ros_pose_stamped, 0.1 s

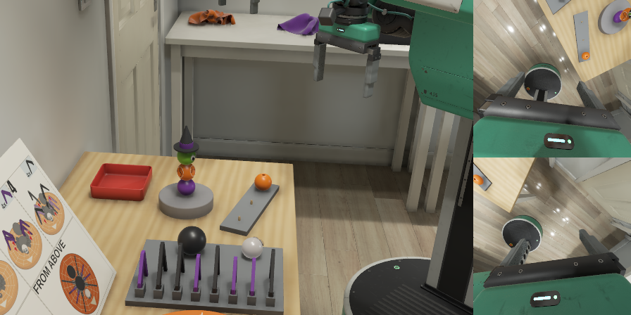R 401 -526 1154, 0 0 -100, 0 -100 0, 110. L 577 -37 1112, 0 0 -100, 0 -100 0, 110. Base. Camera 1517 651 1493, -63 -65 -43, -73 68 4
right_pose: {position: {x: 0.4007, y: -0.5265, z: 1.1543}, orientation: {x: -1.000, y: 0.000, z: 0.001, w: 0.000}}
right_gripper: {position: 0.1100}
left_pose: {position: {x: 0.5769, y: -0.0367, z: 1.1125}, orientation: {x: -1.000, y: 0.000, z: 0.001, w: 0.000}}
left_gripper: {position: 0.1100}
base: {forward: 0.0000, left: 0.0000, turn_left: 0.000}

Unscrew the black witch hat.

right_pose: {position: {x: 0.4009, y: -0.5281, z: 1.1542}, orientation: {x: -1.000, y: 0.000, z: 0.000, w: 0.000}}
left_pose: {position: {x: 0.5771, y: -0.0378, z: 1.1124}, orientation: {x: -1.000, y: 0.000, z: 0.001, w: 0.000}}
base: {forward: 0.0367, left: 0.0096, turn_left: -0.103}
